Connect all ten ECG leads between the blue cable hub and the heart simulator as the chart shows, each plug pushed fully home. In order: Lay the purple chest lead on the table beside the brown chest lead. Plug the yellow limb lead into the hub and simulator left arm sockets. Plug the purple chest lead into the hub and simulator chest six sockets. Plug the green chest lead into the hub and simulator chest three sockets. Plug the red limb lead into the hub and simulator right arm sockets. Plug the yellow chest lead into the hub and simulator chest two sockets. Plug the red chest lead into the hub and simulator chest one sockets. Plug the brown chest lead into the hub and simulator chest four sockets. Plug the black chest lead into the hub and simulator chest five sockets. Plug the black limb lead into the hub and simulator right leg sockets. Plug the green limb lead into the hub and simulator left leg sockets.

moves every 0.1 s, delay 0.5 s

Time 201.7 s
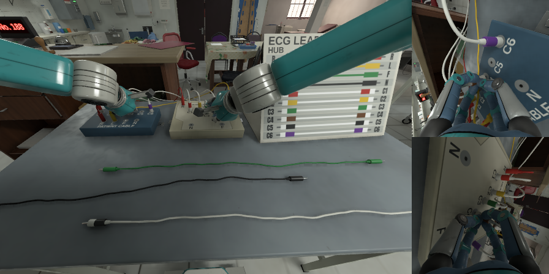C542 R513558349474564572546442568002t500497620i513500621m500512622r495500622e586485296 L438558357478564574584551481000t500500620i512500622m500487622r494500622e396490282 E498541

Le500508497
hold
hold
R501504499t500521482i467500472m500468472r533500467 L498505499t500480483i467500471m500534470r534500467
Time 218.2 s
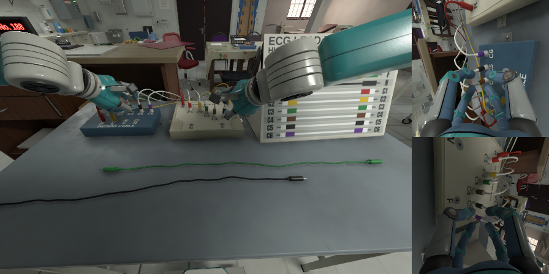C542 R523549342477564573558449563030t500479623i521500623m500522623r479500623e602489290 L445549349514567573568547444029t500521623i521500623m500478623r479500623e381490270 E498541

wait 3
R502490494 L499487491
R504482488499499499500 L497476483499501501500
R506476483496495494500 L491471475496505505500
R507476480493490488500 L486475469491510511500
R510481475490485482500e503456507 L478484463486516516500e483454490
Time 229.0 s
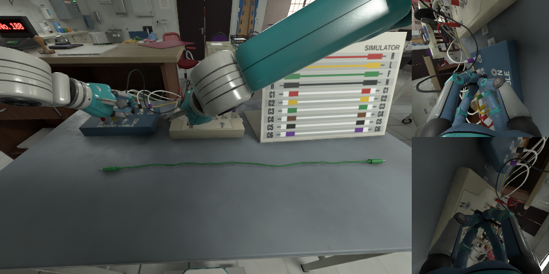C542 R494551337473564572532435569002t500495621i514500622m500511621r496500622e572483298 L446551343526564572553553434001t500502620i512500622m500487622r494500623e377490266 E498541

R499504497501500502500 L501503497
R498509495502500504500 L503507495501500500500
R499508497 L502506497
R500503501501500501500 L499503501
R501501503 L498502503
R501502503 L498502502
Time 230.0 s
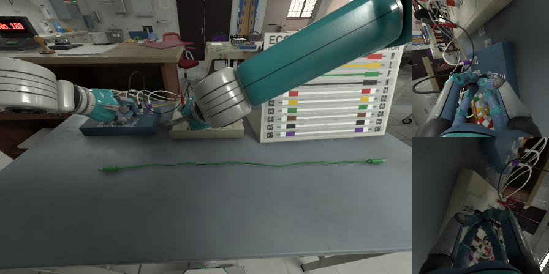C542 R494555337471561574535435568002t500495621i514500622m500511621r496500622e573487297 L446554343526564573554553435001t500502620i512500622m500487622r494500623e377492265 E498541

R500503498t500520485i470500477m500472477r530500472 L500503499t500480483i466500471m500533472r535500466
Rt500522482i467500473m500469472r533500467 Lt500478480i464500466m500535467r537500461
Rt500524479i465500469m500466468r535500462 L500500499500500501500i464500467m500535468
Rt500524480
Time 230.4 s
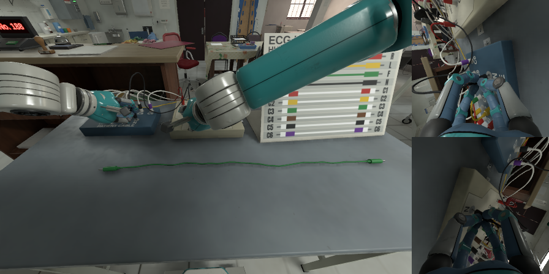C542 R494556338471561574535435567002t500495621i514500622m500511621r496500622e573489297 L446556344526564573553553435001t500502620i512500622m500487622r494500623e378493265 E498541

L500500499500500500500
Rt500523481
hold
R500504499 L500504499
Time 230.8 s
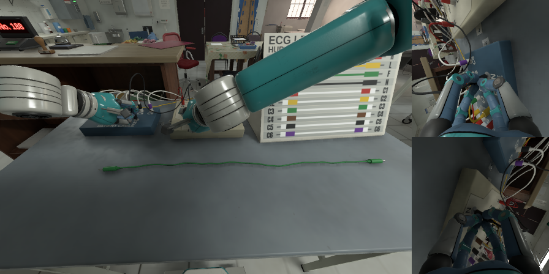C542 R494557338471561574535435567002t500496620i514500622m500511621r496500622e573489296 L446557343526563573553554435001t500502620i512500622m500487622r494500622e378494265 E498541

R500507499 L500507499
R500509498e497505498 L500510499
R500511499e497505498 L500512499
R500509499e496503499 L500510500r537500462
R500509499e498504499 Lt500478481
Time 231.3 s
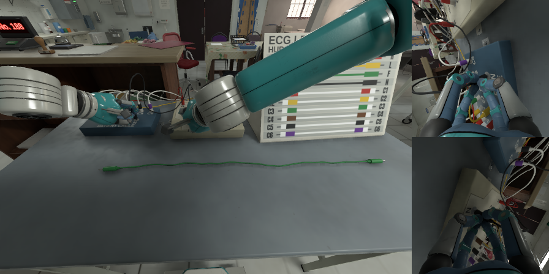C542 R494557338471561574535435567001t500496620i514500621m500511621r496500622e573490296 L446557343526563573553554435001t500502620i512500622m500487622r494500622e378495265 E498541

L500510499
hold
hold
R500504499t500520483i467500473m500469472r532500467 L500505500t500481484i466500471m500533472r534500467
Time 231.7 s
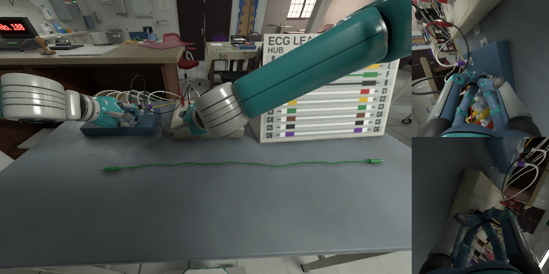C542 R494559338470560575535434567001t500496620i514500621m500511621r496500622e572491296 L446559344526562574553555435001t500502619i512500622m500487622r494500622e378497265 E498541

R500500499t500507494i480500487m500482487r517500485 L500501500t500494494i480500486m500520487r518500485
R500498499t500491502i498500499m500501499r494500499 L500499500t500511502i499500498m500501499r496500498
R500497499t500485504i505500502m500508502r486500502 L500498499t500517504i507500502m500494502r487500501
R501496499t500487503i506500502m500509502r486500502 L500497499i508500502m500493502
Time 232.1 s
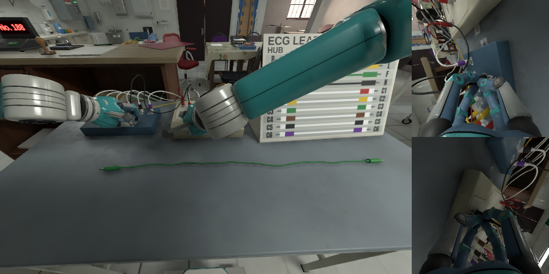C542 R494559338470559575535434566001t500496620i514500621m500511621r496500622e572491297 L446558344526562574553555436001t500502619i512500622m500487622r494500622e378497265 E498541

R501494500i506500502m500509502r490500502 L500494499i507500502m500493502
R502489496m500507502 L499489495
R504483490t500497500i503500500m500504500r496500500e506489503 L497483490t500503500i503500500m500497500r496500500
R507478482m500501500e509485504 L495477483i501500500
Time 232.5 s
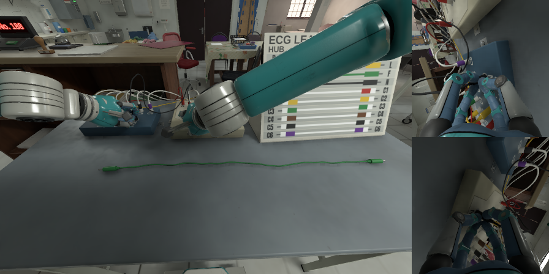C542 R494559337471561574534435568007t500492620i514500621m500512621r493500621e572490296 L446558343526563573553554435006t500506620i513500622m500486622r492500621e378496264 E498541

R508476479i501500500e510487503 L493475480t500502500
R505484486e507491502 L495484485
R502493495 L499493494
hold
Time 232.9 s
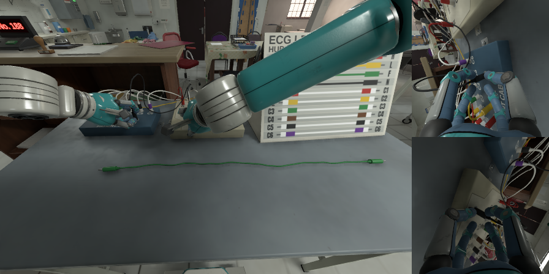C542 R495556336471561574534435568027t500481623i520500623m500521624r481500623e573489296 L445556342525563573553554435026t500519623i521500624m500479624r481500623e377495264 E498541

hold
hold
hold
hold
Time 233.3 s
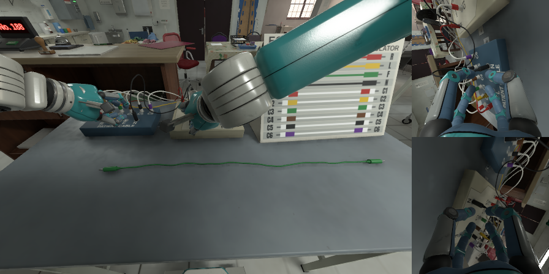C542 R497549330471561574534435568030t500479623i521500623m500522623r479500623e577484298 L443548336525563573553554435029t500521623i521500624m500478623r479500623e372489260 E498541

R499499499
hold
hold
hold
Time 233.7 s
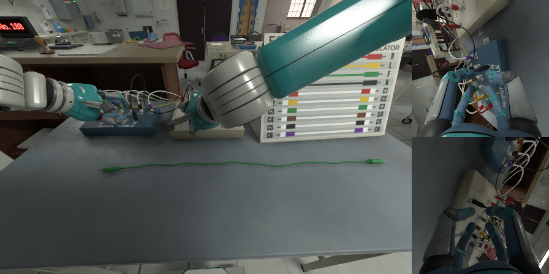C542 R497549330471561574534435568030t500479623i522500623m500522623r479500623e577484298 L443548336525563573553554435029t500521623i521500624m500478623r479500623e372489260 E498541

R504487491 L499494496
R509476483 L497489493500500501500
R519473480498498497500e517478503 L497485490498503503500e495479501
R529479481496496493500e523471502 L497483490495505507500e496472505
R541485485494493488500e531466499 L498481489493509511500e499467508
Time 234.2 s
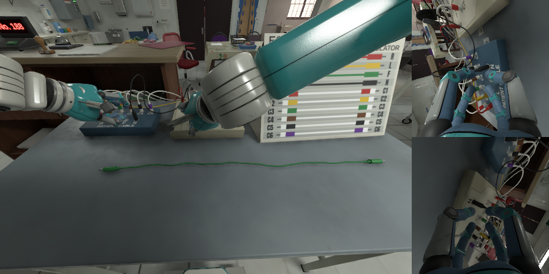C542 R497549330471561574534435568030t500479623i522500623m500522623r479500623e577484298 L443548336525563573553554435029t500521623i521500624m500478623r479500623e372489260 E498541

R548491489491490484500e536462496 L499483487490512515500
R553495491489489482500e536459492 L502487484488513518500e502479508
R556498491488488480500e533458488 L507492480487514519500e513471518
R558500492488486478500e528457486 L511498480486516521500
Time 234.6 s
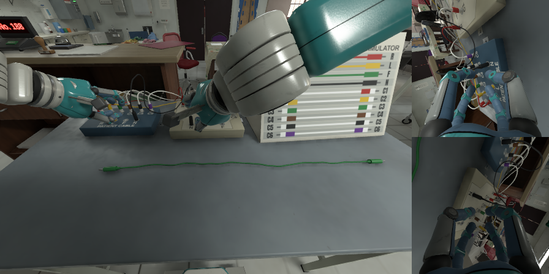C542 R503541323471563572531435570030t500479623i522500623m500522623r479500623e581479298 L442544333525566571550554432029t500521623i521500624m500478623r479500623e370485260 E498541

R561503493486485476500 L513504481485517523500
R561502494486485475500 L515508482483518523500
R560503494486485475500 L514511482483518524500
R560505494486485474500e502476492 L514512483484519524500
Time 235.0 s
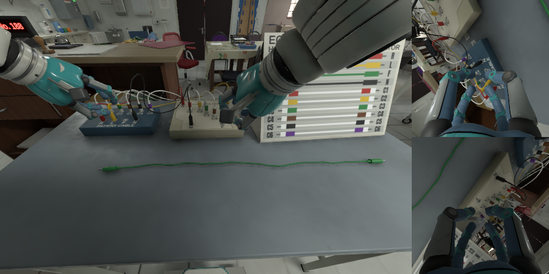C542 R524539318479578558505441581030t500479623i522500623m500522623r479500623e596464296 L442540326519581556524552418029t500521623i521500624m500478623r479500623e371473263 E498541

R559507494486485474500e502488495 L515513484484519524500
R557510494486485475500e510504496 L514514486484518524500
R555513494486485476500e515516497 L513515486485517523500
R552516494486485477500e511523500 L512515487486517521500
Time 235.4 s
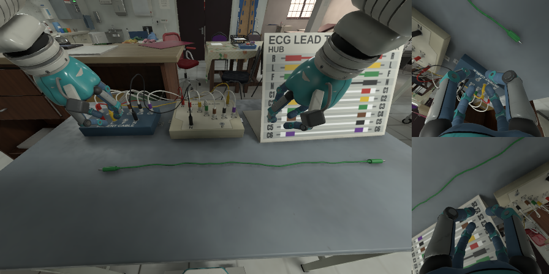C542 R550541314498592538469463588030t500479623i522500623m500522623r479500623e606446290 L446542318500594534486533407029t500521623i521500624m500478623r479500623e382463275 E498541

R546518494488487478500e508526502 L510515489487516520500
R541521495489488480500e504528504 L508515491488514519500
R536522496491489482500e503527504 L507515492489512517500
R531520496493492486500e505526501 L506513493491509512500
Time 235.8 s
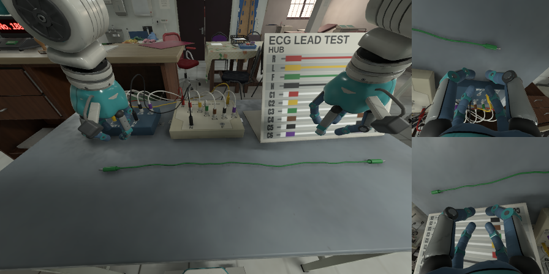C542 R576545311527594521443498582030t500479623i522500623m500522623r479500623e610442287 L451549311472595515454500411029t500521623i521500624m500478623r479500623e401464288 E498541

R525516496495494491500 L504510494494507508500
R515509497498497495500 L502505496497504505500
hold
R500498499500500500500
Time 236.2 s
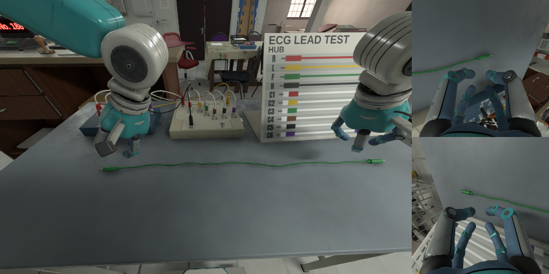C542 R596554309552585512433531567030t500479623i522500623m500522623r479500623e614452287 L455556307447585507440468427029t500521623i521500624m500478623r479500623e421469294 E498541

hold
R500498499500500500500
L498499498
L488503495
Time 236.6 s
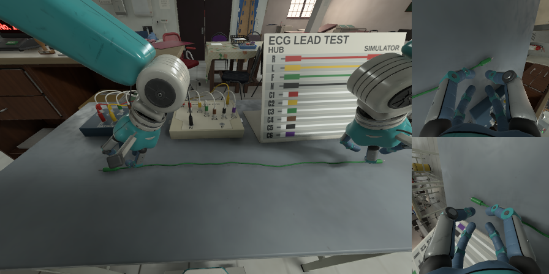C542 R606560308561579511433543560030t500479623i522500623m500522623r479500623e615461287 L456560305438578505438456435029t500521623i521500624m500478623r479500623e431475295 E498541

R502500499 L477507492
R516507499e514511491 L476508492
R531514499e522515486 L481508494
R530516499 L487510496
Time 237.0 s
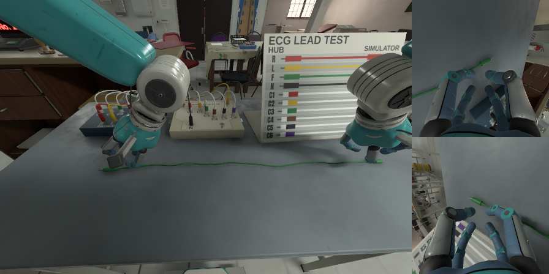C542 R605560308561579511433544560030t500479623i522500623m500522623r479500623e615461287 L456560305438578505438456435029t500521623i521500624m500478623r479500623e431475295 E498541

R518512500 L489511498
R507508499 L491509498
R502504499t500504500i495500500m500496500r504500500 L496504499t500495500i495500500m500505500r504500500
R500504499i494500500m500495500r505500500 L501503499i494500500r505500500
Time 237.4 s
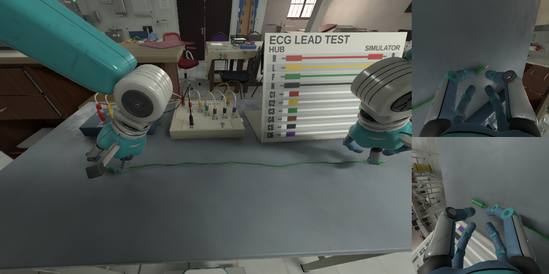C542 R610562308561579510433544560030t500479623i522500623m500522623r479500623e618462286 L447563302438579505438456435029t500521623i521500624m500478623r479500623e425475294 E498541

R498504499t500505500m500495500r505500500 L502504499t500494500i494500500m500505500
Rt500505500i495500500m500496500r505500500 L501503499t500494500i495500500m500504500r505500500
R498502499t500504500i501500500m500502501r505500500 L501502499t500495500i501500500m500498501r505500500
R499502499t500505500r505500500 Lt500495500r505500500
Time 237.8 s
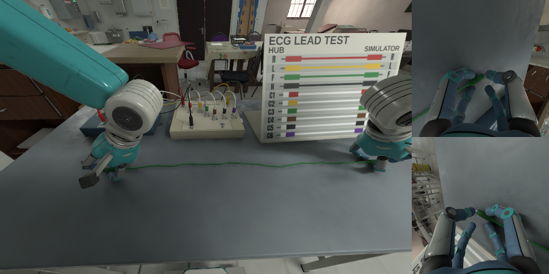C542 R617568308561579510433544560029t500479623i521500623m500522623r479500623e622467283 L443568302438579505438456435028t500521623i521500623m500479623r479500623e422478293 E498541

Rt500505500r505500500 Lt500494500r505500500
Rt500505500r505500500 L500502499t500495500r505500500
R499502499t500505500i502500501r506500500 Lt500494500r505500500
Rt500505500r506500500 L500503499t500500499r506500500
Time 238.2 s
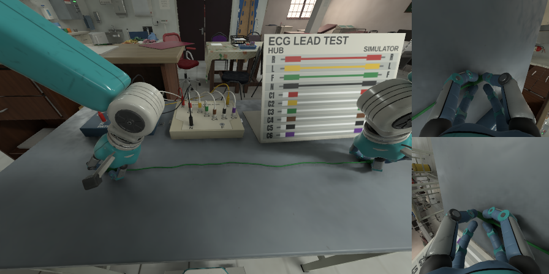C542 R617569308561579511433544560017t500485623i515500623m500515623r484500623e621468283 L444569302438579506438456434015t500513623i514500623m500485623r484500623e422479294 E498541

R499503499t500502500r506500499 Lt500500499r506500500
Rt500506497i494500498m500494498r509500495 Lt500497499m500498501r504500499
Rt500517488i478500487m500478487r525500481 Lt500485492i485500492m500514493r517500488
Rt500526478i466500472m500466473r535500465 Lt500474482i471500479m500528480r530500473
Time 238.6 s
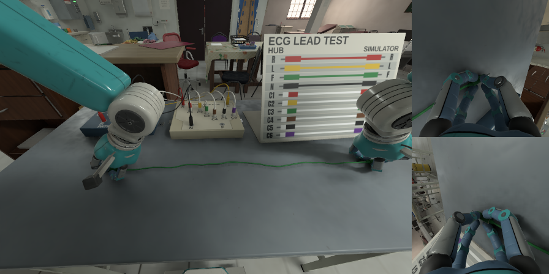C542 R617569308561579511433544560011t500491623i515500622m500515622r490500624e621468283 L444569302438579506438456434009t500508624i515500622m500485622r490500623e422480294 E498541

Rt500528475i464500467m500464468r537500460 Lt500469474i463500467m500537468r537500460
Rt500527477i464500468m500465469r536500461 Li464500468
Rt500525478 L501504499m500535469r536500462
R499502499r535500462 L501503499r535500463
R499497499 L501498499
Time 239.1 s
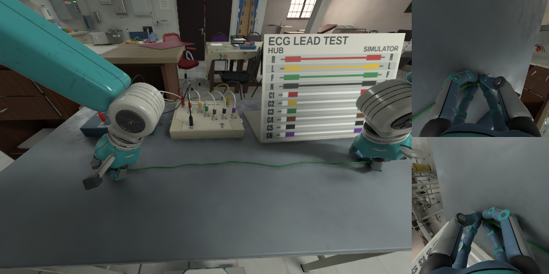C542 R617569308561579511433544560007t500493623i514500622m500514622r494500623e621468284 L444569302438579506438456434008t500507624i514500622m500485622r494500624e422480294 E498541

R499489500 L501490500
R497475503t500524480r535500463 L503475503t500472475
R495464506t500519485i470500476m500471477r531500471 L504463506t500476481i470500476m500529477r530500473
R494462509500501500500t500516488i474500481m500475481r527500476 L506462510t500479485i473500481m500526482r526500478e500471503
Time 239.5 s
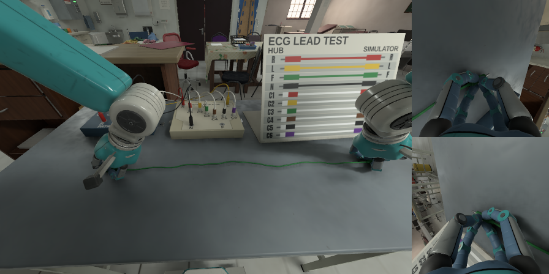C542 R617569308561578511433544560003t500496621i513500621m500512621r495500622e621468284 L444569302438578506439456434004t500505623i513500621m500487621r495500622e423480294 E498541

R493466512e498478499 L507466512e503476502
R495479508 L505479508t500479484m500526481
hold
hold
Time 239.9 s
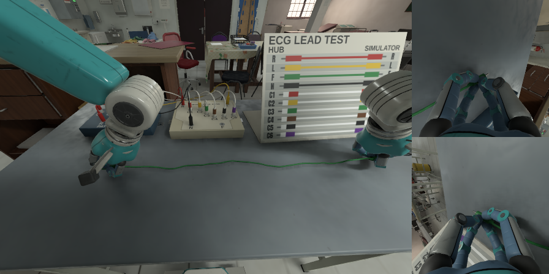C542 R616564308561579511433544560002t500497620i513500621m500512621r495500622e622464282 L444564302438578505438456435003t500504622i513500621m500488621r496500621e422476294 E498541

L501498499
hold
hold
hold
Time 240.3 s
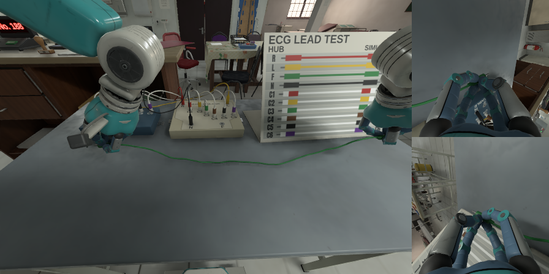C542 R613551313561579510433543560002t500497620i513500621m500512621r495500622e622455281 L447551307438579505438456435003t500505623i513500622m500488621r496500621e422466294 E498541

R489484505502502502500 L498486506502497497500
R477470511504504505500 L497472513505495495500
R471463514505506508500 L495465517507493492500
R469461514506509511500 L496463517508491490500
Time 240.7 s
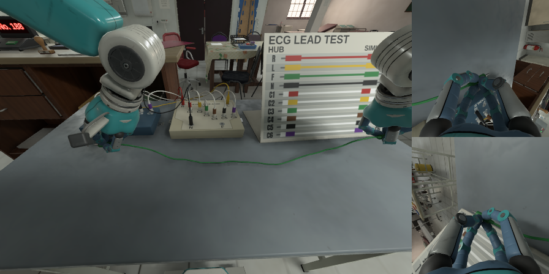C542 R613551312561579510433544560002t500497620i513500621m500512621r495500622e622455281 L447551307438579505438456435003t500505623i513500622m500488621r496500621e422467295 E498541

R469459515508510513500e498477495 L496460518509489489500
R467457516509511514500m500474481e498479495 L495459519511488488500
R464456518510512515500e497482496 L494458522512487486500
R461458519510513516500e495485498 L494458523512487485500
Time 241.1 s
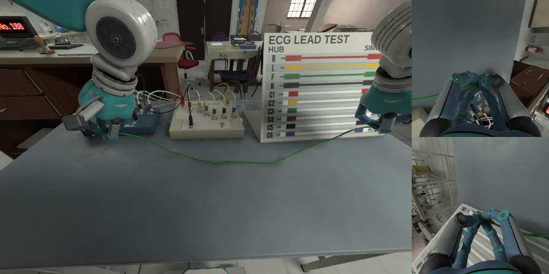C542 R607544316557581511434538565002t500497620i513500621m500512621r495500622e622452281 L446544310442581506440462430003t500505623i513500622m500488621r496500621e419463294 E498541

R458460522511514517500e492487501 L494458526513486485500
R455463524511514518500e488490505 L493460529514485485500
R452467527511514518500e485492508 L492463534514485484500
R450471529512515519500e482496511 L491466538514485483500
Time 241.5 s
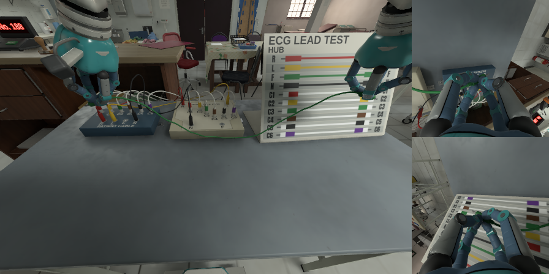C542 R593527323542590513439517578002t500497620i513500621m500512621r495500622e621443279 L445528319456589510447484416003t500505623i513500622m500488621r496500621e408452290 E498541

R447476531512515519500e478499514 L490471542514484483500
R445480532512515519500t500518487i472500479m500473479r529500474e474501516 L490478545515484483500
R445485533512515519500e472504517 L490487547515485483500t500477482i471500478m500527479r528500475
R444489534512515519500t500520484i469500475m500469475r532500470e469508518 L489496548515485483500
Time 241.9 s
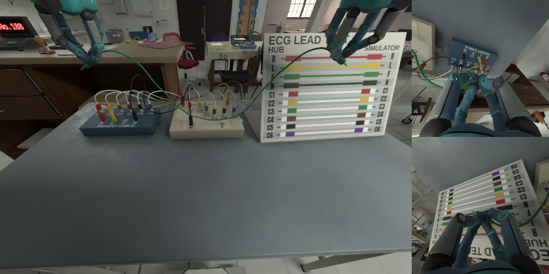C542 R573511334522595522456489589002t500497620i513500621m500512621r495500622e618438280 L443511331475595521466511407003t500505623i513500622m500488621r496500621e397444283 E498541

R444496535512515518500t500522481i466500471m500467471r535500465e465511518 L491512544514485483500t500475480i468500474m500530475r531500471
R447504535512514518500t500523480i465500469m500465469r536500463 L494528536514485484500t500473477i466500470m500533471r533500467
R453518534512513517500 L496540524514485485500t500472475i464500468m500534469r535500464
R463533530511513516500m500466469 L499545511513486486500e492529498
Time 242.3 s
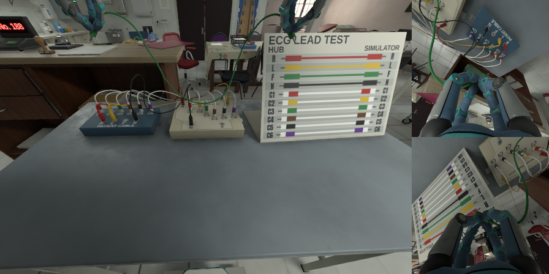C542 R550501348502593536484464592002t500497620i513500621m500512621r495500622e608437286 L440501351493593537494536407003t500505623i513500622m500488621r496500621e392443280 E498541

R479548518510512515500 L501547495512488486500
R494556503510511514500 L501544482511489487500t500474478i467500471m500532472r533500468
R501552481509510513500 L501532468510490488500t500479484i473500480m500526481r527500477
R502540461507509511500t500521483i467500472m500468472r534500467e519533498 L502520459509491490500r526500478e485517487
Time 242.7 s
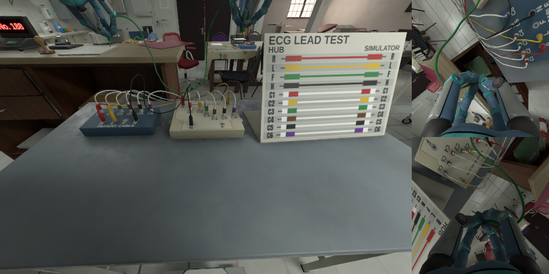C542 R526501364487584553515449585002t500497620i513500621m500512621r495500622e593442294 L437508369505584555526552418003t500504623i513500622m500488621r496500621e392452282 E498541

R502525450506507509500t500516488i473500480m500474480r528500476e520524496 L501513456507493493500e478522477
R501515447504505506500i474500481m500474481r528500477e517519495 L501511458505496495500e479526476
R501515450502502503500e512518496 L499517464502497497500t500478483i471500478m500527479r528500475e485521481
R501516456t500518486i470500477m500471477r531500472e506517497 L500520472t500478484i473500480m500526481r527500477e492515488
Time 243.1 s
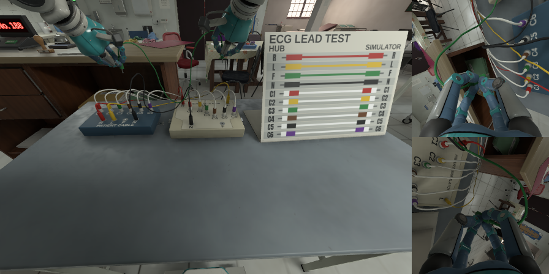C542 R518521370481572567541444572002t500497620i513500621m500512621r495500622e586457298 L437527367509572569550556434003t500504622i513500622m500488621r496500621e386465279 E498541

R502525468i471500478m500472478r530500473e501521498 L501526481t500479484e497518492
R501531479t500516488i474500481m500474481r528500476e497525498 L500529490e502520496
R500533489e495526497 L500528497e504519499
R500530496e495523497 L500524499e505516500
